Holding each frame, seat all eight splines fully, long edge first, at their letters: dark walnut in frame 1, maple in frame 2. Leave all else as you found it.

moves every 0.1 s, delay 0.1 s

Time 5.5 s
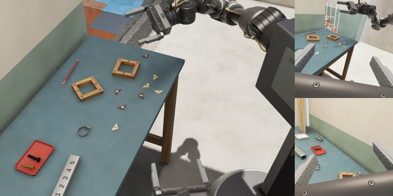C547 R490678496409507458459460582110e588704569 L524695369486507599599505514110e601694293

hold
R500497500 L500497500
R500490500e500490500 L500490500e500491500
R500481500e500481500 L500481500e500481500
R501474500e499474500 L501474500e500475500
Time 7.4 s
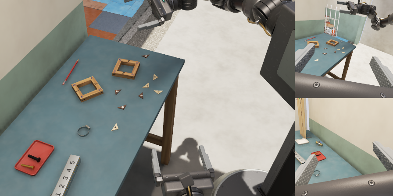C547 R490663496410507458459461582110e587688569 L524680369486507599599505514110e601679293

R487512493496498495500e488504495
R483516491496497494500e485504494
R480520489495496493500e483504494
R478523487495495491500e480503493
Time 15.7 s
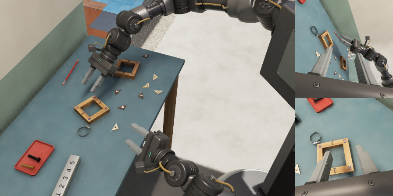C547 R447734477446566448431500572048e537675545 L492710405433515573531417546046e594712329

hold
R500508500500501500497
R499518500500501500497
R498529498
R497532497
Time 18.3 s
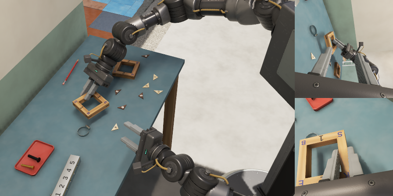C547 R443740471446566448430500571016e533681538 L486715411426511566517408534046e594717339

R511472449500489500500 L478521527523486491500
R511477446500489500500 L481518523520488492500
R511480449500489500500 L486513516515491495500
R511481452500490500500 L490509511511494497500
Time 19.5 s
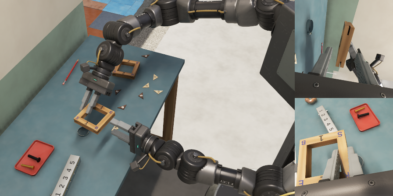C547 R451724438461566436415500552016e523676524 L476725423414500552500400500046e595722366

R511499494
R516499490501500500500
R518499489
R517499489
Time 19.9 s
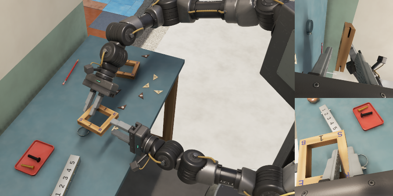C547 R455724435460566437415499553016e524677525 L476725423414500552500400500046e595722366

R513500492
R508500496
hold
R501499500500499500500
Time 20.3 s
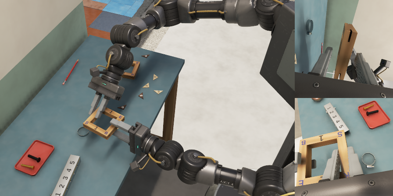C547 R459724433460567437415499553016e524678526 L476725423414500552500400500046e595722366

R500499499
L500500500500500500460
L500500500500500500460
L501499500500500500460
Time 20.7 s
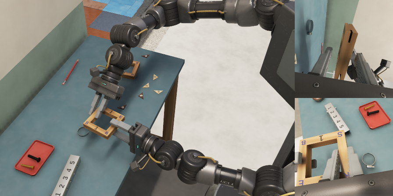C547 R459724432461567436414499552016e524677526 L476725423414500552500400500044e595722366

L501499500500500500464
hold
hold
L500500500
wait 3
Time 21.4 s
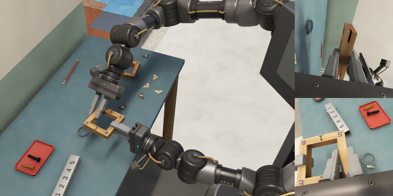C547 R459724432461567436414499552016e524677526 L476724423414500552500400500019e595722366

hold
R500500500500500500529
hold
hold
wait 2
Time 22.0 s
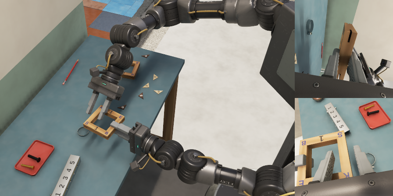C547 R459724432461567436414499552045e524677526 L476725423414500552500400500019e595722366

hold
R502495501500501500505
R503487504
R506477510500502497500
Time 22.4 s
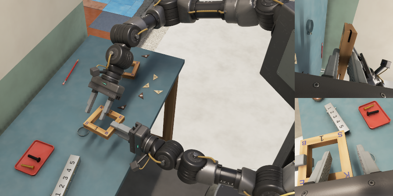C547 R460723433461567437415499552050e524677526 L476725423414500552500400500019e595722366

R510471516500506492500
R512476520499513484500
R512492521499521477500
R511504522499527472500
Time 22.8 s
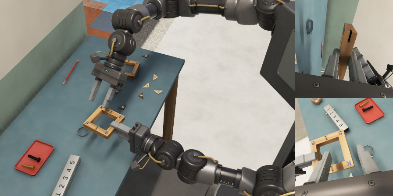C547 R463714439463571440422511562050e525671530 L476724423414500552500400500019e595722366

R511509522500530471500
R511510522501531472500
R512510522502532474500e493483494
R512509522503533475500e492475494
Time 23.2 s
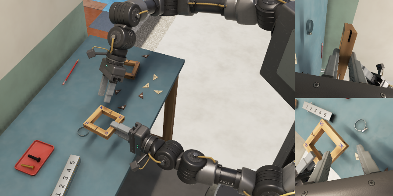C547 R467717448471584454461534586050e523669528 L476725423414500552500400500019e595722366

R512508522504534477500e492471494
R512508522505535478500e493472493
R512509522505536480500e493473493
R512508523506537481500e494474492
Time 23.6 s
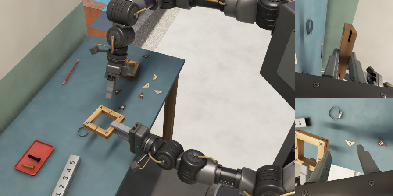C547 R472720456481593470515533593050e521659526 L476725423414500552500400500019e595722366

R512508523507537483500e494476490 Le500499500
R512507522509537485500e494477487
R512510522510537486500e494479486 Le500499500
R512516520510535488500e494483486
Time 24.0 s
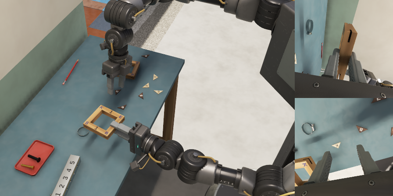C547 R476724465491599486564516575050e518649523 L476724423414500552500400500019e595722366

R510527518509531491500e494493487
R507537514507523494500e494501486 Le501500501
R504541508504514497500e495505488
R502538504502506499500
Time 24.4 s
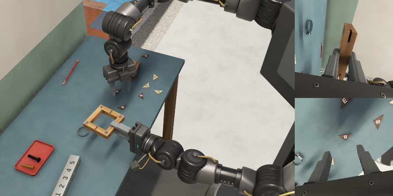C547 R480735472500600499588501547050e516645517 L476724423414500552500400500019e595721366

R501529501
R501519500
R501509500
R500502499
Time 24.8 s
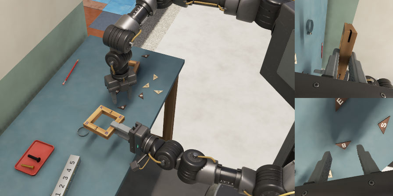C547 R480745472500600500590500544050e515650515 L476725423414500552500400500019e595722367

hold
hold
hold
R500507500500501500500
R500516501500502500500
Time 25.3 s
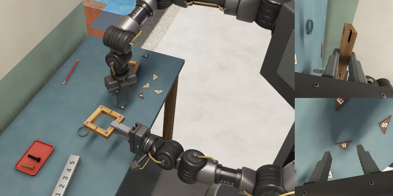C547 R480746472500600500590500544050e515650514 L476725423414500552500400500019e595722366

R501522500500502500500
R501522500500502500500
R500517500
R500512501
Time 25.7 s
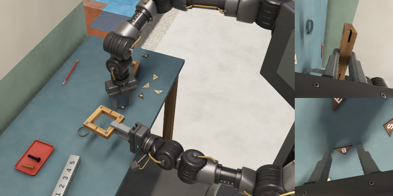C547 R480753472500600500591500542050e515655513 L476725423414500552500400500019e595722366

R500506500
hold
hold
hold
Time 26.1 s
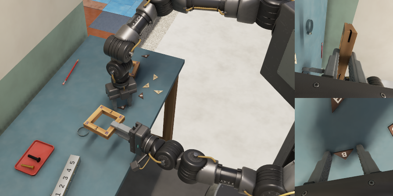C547 R480756472500600500591500542050e515657513 L476724423414500552500400500019e595722366

R501501500500500500460
R501501500500500500460
R501501500500500500460
R500501499500500500461
hold
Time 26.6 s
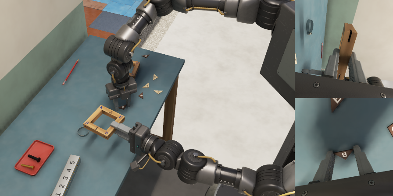C547 R480756473500600500591500542038e515657513 L476724423414500552500400500019e595722366

hold
R500497500
R500488500
R500475498500502500500
R500461496500503500500
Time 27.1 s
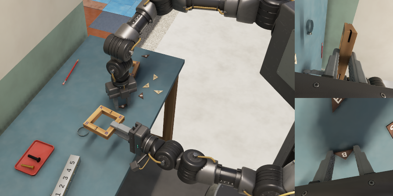C547 R480753472500600500591500541038e515656513 L475725423414500552500400500019e595722366

R500452491501503500500e499470498
R499449484e497462488
R497449476501501500500e496458479
R497451471501502499500e497459474
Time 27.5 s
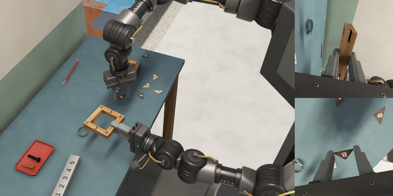C547 R480735468499600500592500539038e515645513 L476724424414500552500400500019e595721367

R497454465501502500500e497463468
R496460460502502500500e497467459
R495469453502503500500e497475452
R495477448502503500500e497484446
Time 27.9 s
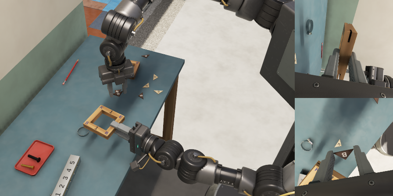C547 R478718454500600502593500536038e514631501 L476724424414500552500400500019e595722366

R495487445502504501500e498494443
R495494444502504501500e501497440
R495498443501504501500e505497436
R495499443501504501500
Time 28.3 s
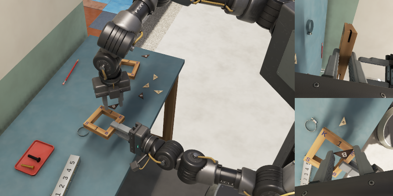C547 R476713433499600505595499531038e513626479 L476725423414500552500400500019e595722366

R495501444501504501500
R495504446502504501500
R496510458501504501500
R497519476
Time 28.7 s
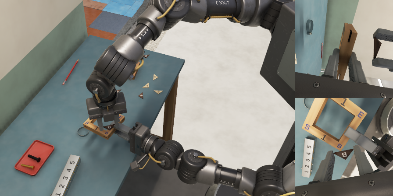C547 R475714411499600507597499526038e518629452 L476725423414500552500400500019e595722366

R498524494500501501500
R498524503
R498516504
R500509501
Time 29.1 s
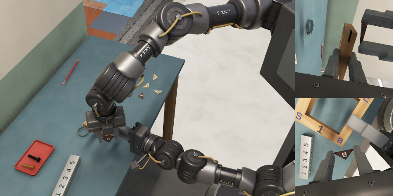C547 R474723408498600507597500524038e520637443 L476725424414500552500400500019e595722366

R500501499
hold
hold
hold
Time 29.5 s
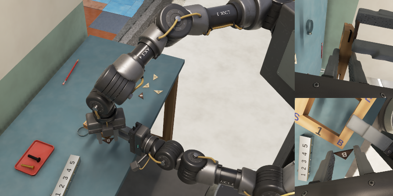C547 R474724408498600507597500524038e520639444 L476724423414500552500400500019e595722366

hold
R500500502
R499500504
R499500505
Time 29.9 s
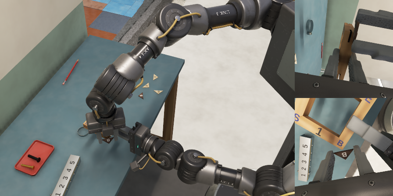C547 R474724409498600507597500524038e519638444 L476725423414500552500400500019e595722366

R499501503
R500502502
hold
R500502500
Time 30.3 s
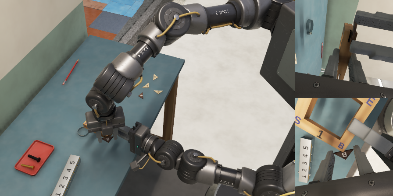C547 R473725410498600507597500524038e519639445 L476725424414500552500400500019e595722366

R500503500
R500503501500499499500
R500502501498499499500
R500501502496500499500
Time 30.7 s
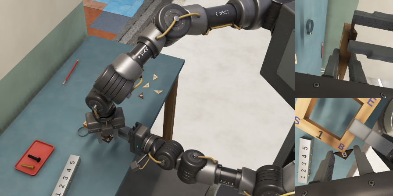C547 R473725410499600507597499525038e519639445 L476725423414500552500400500019e595722366

R500500502495501499500
R500499503496500499500
R500498502497500499500
hold
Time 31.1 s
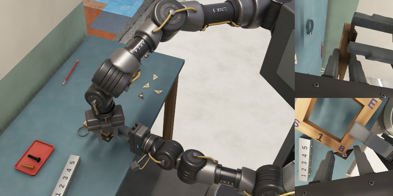C547 R473725411500600501597500525038e517639450 L476725424414500552500400500019e595722366

R500499500
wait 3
R501499499499500500510
R501499499499500500506
hold
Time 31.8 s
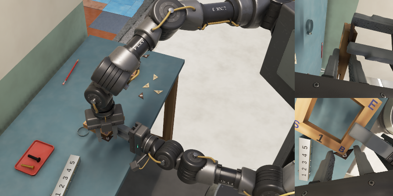C547 R473725411501600500597500524038e516638452 L476724423414500552500400500019e595722366

hold
R500500499
R501501496
R502502492
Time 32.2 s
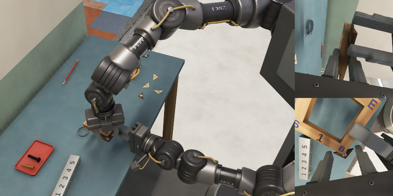C547 R473725410501600499597500524044e516638452 L476725423414500552500400500019e595722366

R503502490
R503502490
R501501494
hold
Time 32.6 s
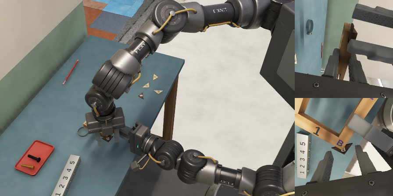C547 R474726407501600499597500524044e517639449 L476725423414500552500400500019e595722366

hold
R500500500501500500479
hold
hold
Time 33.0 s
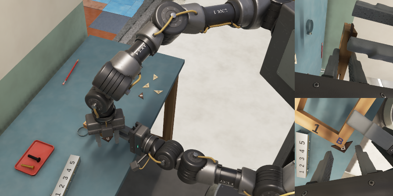C547 R474726407501600500597499524042e518640448 L476725423414500552500400500019e595722366

hold
hold
R500499503
R500499505
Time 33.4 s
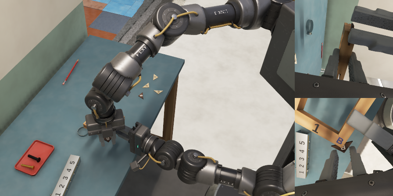C547 R474726406501600500597499524023e518640447 L476725423414500552500400500019e595722366

R499500506
R499500505
R499500504
R499500503
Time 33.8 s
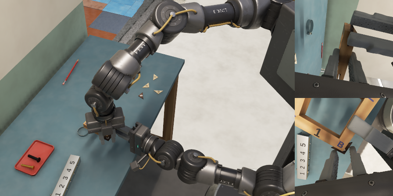C547 R473726408501600500597499524023e517639449 L476725423414500552500400500019e595722366

hold
R500500501
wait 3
R501498497
R502495494500500500526
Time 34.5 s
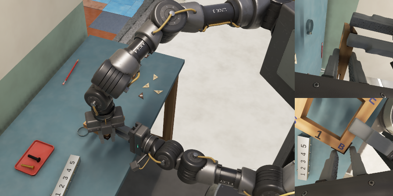C547 R473726409501600500597499524024e517639450 L476725424414500552500400500019e595722366

R502483492
R502471495
R502461506500497501500
R502462520500494500500e498465527
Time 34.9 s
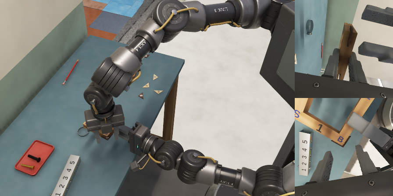C547 R474720407501600500597499524050e518636448 L476725423414500552500400500019e595722366

R502478538500491500500e492473545
R502498551500488499500e490484557
R501510558500487500500
R501512559500487500500
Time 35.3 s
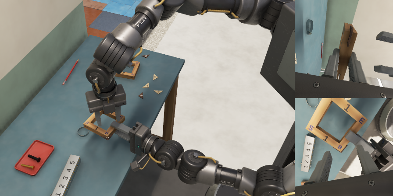C547 R475711419500600500594500535050e515626463 L476724423414500552500400500019e595722366

R502512558500487500500
R503511558500486499500
R502511559500486499500
R501512560500486500500e504506552
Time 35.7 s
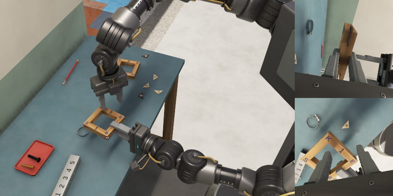C547 R475716442500600500586500552050e513625486 L476725423414500552500400500019e595722366

R501514560500486500500e506510552
R501514557500487500500e507511546
R501517556500487500500e508516544
R501520555501487500500e509517540
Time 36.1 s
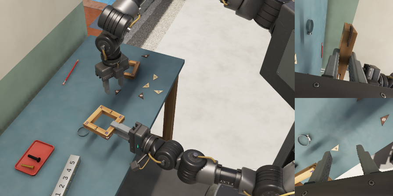C547 R475721466500600500574500567050e515628506 L476725424414500552500400500019e595722366

R500527553501487500500e509523537
R498533549500488500500e508524530
R498538540500490500500e505528521
R498539530500492500500e503529513
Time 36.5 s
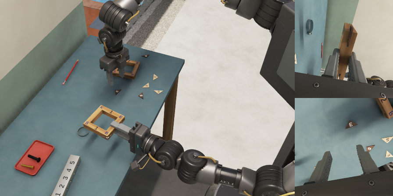C547 R474731486500600500562500579050e518637520 L476724423414500552500400500019e595722366

R499533516e501525508
R499525507500498501500
R500514501
hold
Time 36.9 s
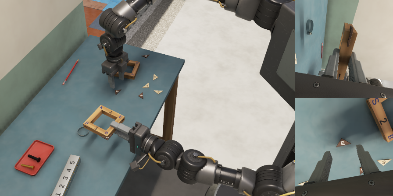C547 R474744494500600500556500583050e519646524 L476725423414500552500400500019e595722366

hold
R500499500
hold
R500504499
R500511498500499500500
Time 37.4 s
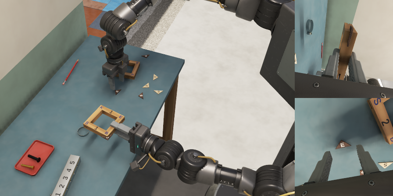C547 R474746495500600500555500583050e519647524 L476725423414500552500400500019e595722366

R501518497
R501522498500499500500
R500520499500499500500
R501515500
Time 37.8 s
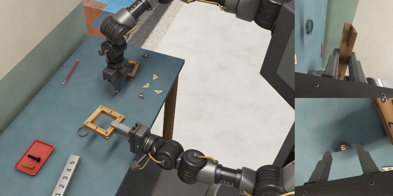C547 R474752494500600500554500584050e518651522 L476725423414500552500400500019e595722366

R500508500
R500503499
hold
hold
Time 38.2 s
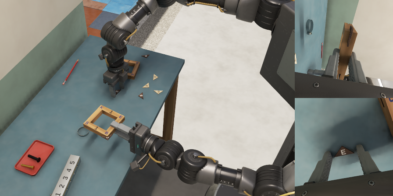C547 R474756494500600500554500584050e518653521 L476724423414500552500400500019e595722366

R501502500500500500460
R501502500500500500460
R501502500500500500460
R501502500500500500460
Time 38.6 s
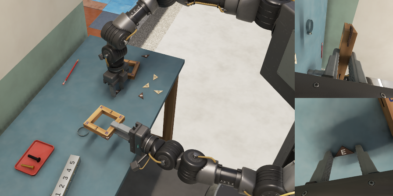C547 R474756494500600500554500584039e518653521 L476724423414500552500400500019e595722366

R500502500500500500490
R500502500500500500490
R500500500500501500490
R500493500500505500500
R500483500500510500500
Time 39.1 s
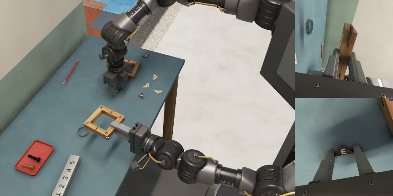C547 R474756494500600500555500584038e518653521 L476725423414500552500400500019e595722366

R500468499500517500500
R501460499500522500500
R502470498500517500500 Le497498492
R501487499 Le494495485
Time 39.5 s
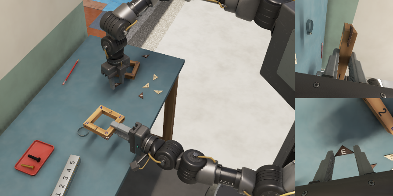C547 R474744493499600500573501569038e519648524 L476724423414500552500400500019e595722366

Le492493480
Le491491480
Le490489481
Le489488483
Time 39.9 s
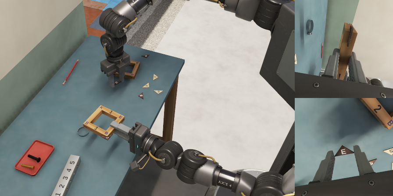C547 R474743493500600500575500567038e519647525 L475725423414500552500400500019e592720360

R502495499500504500500 L501499501e490488486
R505479493500518500500 L502500504e493492493
R508461485500534500500e503481504 L504500510e497496500
R513455477499544501500e503474501 L507499514e500501505
